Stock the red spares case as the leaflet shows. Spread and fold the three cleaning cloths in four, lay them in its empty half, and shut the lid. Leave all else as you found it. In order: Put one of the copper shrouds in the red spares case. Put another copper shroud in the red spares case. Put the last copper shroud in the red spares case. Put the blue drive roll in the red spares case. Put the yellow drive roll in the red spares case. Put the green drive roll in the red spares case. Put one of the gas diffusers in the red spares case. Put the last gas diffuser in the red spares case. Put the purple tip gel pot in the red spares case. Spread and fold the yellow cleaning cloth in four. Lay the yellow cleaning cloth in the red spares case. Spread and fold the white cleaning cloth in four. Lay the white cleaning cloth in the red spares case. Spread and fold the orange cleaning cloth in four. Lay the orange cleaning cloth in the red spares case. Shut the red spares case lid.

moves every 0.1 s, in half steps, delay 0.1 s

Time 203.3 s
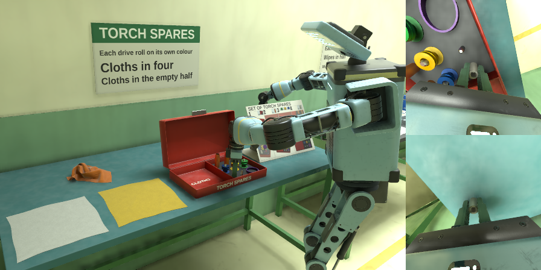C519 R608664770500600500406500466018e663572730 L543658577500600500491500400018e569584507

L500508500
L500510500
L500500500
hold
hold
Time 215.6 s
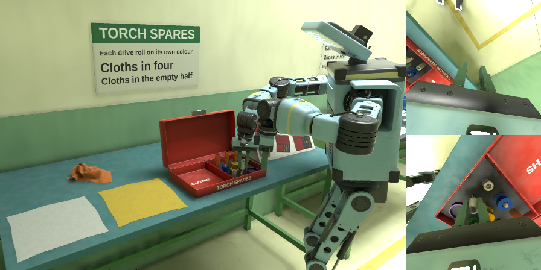C519 R553651585500600499400500500018e597570643 L562620518500600501478500402028e606565454

R500506500
R500506500
R500506500
R500508500
R500506500
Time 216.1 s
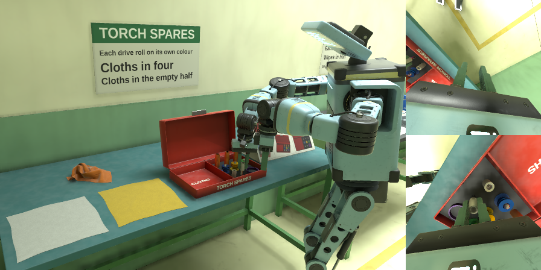C519 R553653585500600499400500500018e597571642 L562620518500600501478500402028e606565454

R500506500
R500506500
R500506500
R500506500
R500506500
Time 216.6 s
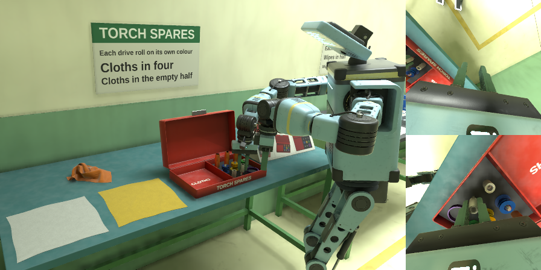C519 R553655585500600499400500500018e597573642 L562620518500600501478500402028e606565454

R500506500502500500500
R500506500
R500508500
R500508500
R500506500
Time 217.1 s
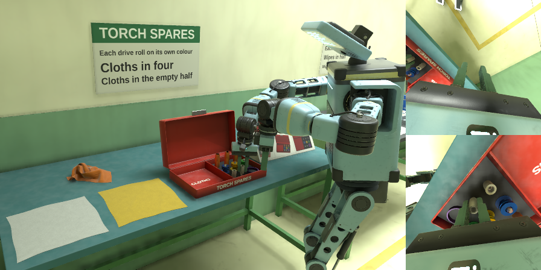C519 R553657585500600500400500500018e597574641 L562620518500600501478500402028e606565454

R500506502
R500506502
R500506500
R500506500
R500506500
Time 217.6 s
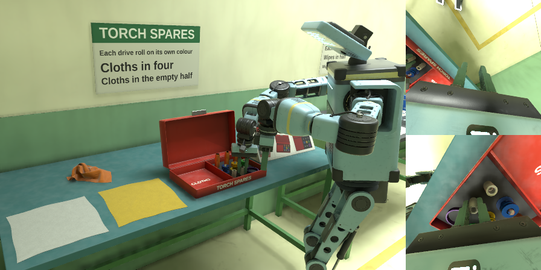C519 R553658585500600500400500500018e597575640 L562620518500600501478500402028e606565454

R500506502
R500508502
R500508502
R500508502
R500500500
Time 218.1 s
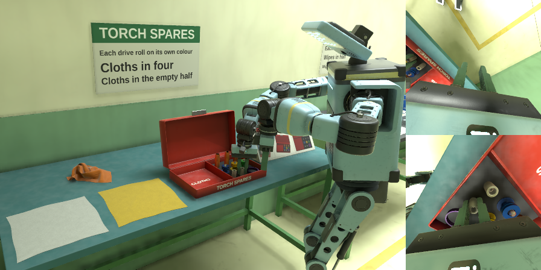C519 R553659585500600500400500500018e598576640 L562620518500600501478500402028e606565454

hold
hold
hold
hold
R500500500500500500510
hold
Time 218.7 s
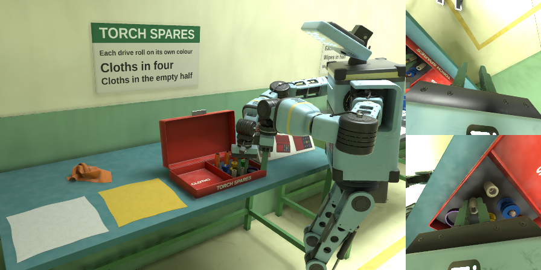C519 R553659585500600500400500500018e598576640 L562620518500600501478500402028e606565454

hold
hold
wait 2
R500482500
R500446500
R500416500
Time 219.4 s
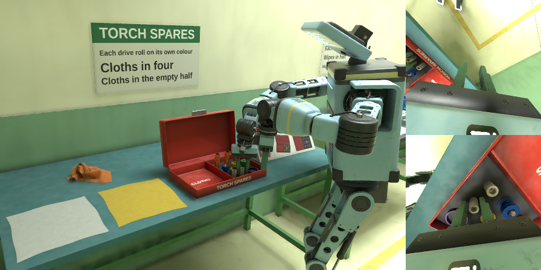C519 R553659585500600500400500500028e597575640 L562620518500600501478500402028e606565454

R502408500
R502426500
R500464500
R500492500
hold
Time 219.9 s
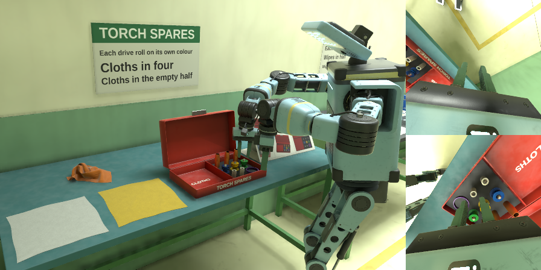C519 R553639585500600500400500500028e596563644 L562620518500600501478500402028e606565454

hold
R505470516500500500540
R511440531500500500540
R513424539500500500540
R515428539500500500527
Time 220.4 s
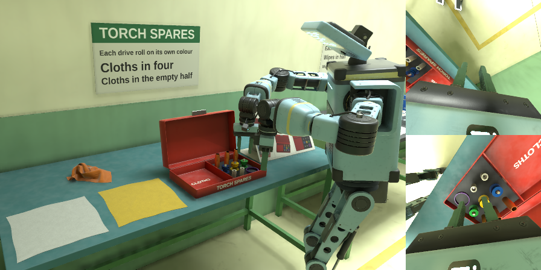C519 R554633588500600500400500500045e596559649 L562620518500600501478500402028e606565454

R513428539
R513428537
R515428537500500498500
R515430539
R516446551498502498500e521462554
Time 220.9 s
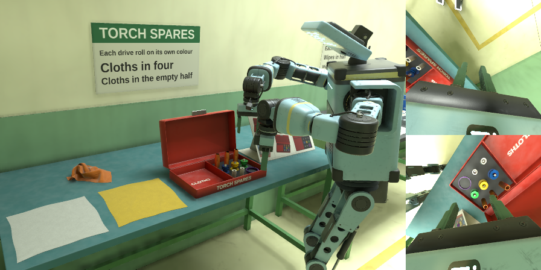C519 R557615597499600500400499500072e599546662 L562621518500600501478500402028e606565454

R517462563496504500500
R520470571494506501500
R520468571494506501500
R520470571494506499500
R520470569494504499500
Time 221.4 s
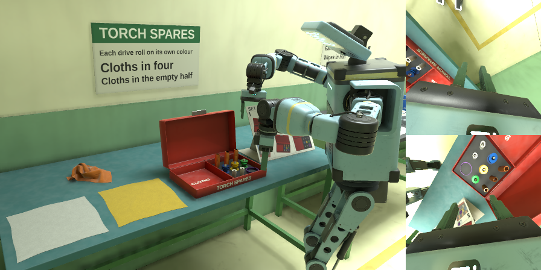C519 R562602615499600496400499504072e606539680 L562620518500600501478500402028e606565454

R520470569494504501500
R520470569494506501500
R520470569494506499500
R520468569494506499500e549492556
R520468569494506501500e553492554
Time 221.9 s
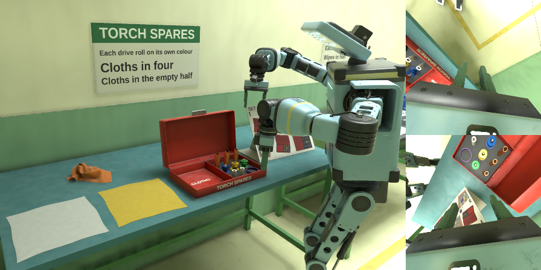C519 R568594633499599490400500509072e618538698 L562620518500600501478500402028e606565454

R518472571494504501500e553498552
R506482576494506501500
R495494581494508501500
R487500583492508501500
R487500583492508501500
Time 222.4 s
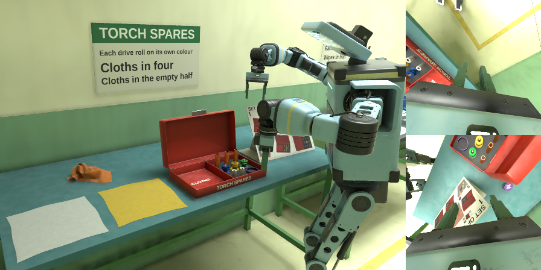C519 R571588651497599484401500514072e631539712 L562621518500600501478500402028e606565454

R487500583494508502500
R487500581494508502500
R487500581492508503500
R487500583492508503500e530510518
R487500583492508501500e523506514
